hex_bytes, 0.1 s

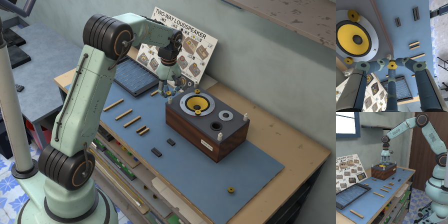R 4 917 1060, 0 100 0, -99 0 15, 17, tips 0 -16 145, 14 9 146, -14 8 146. Base. Camera 1115, 0 70 72, 100 0 0

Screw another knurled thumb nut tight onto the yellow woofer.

7FB77B7B47FE803647FC4800800800800800800800800800800800800
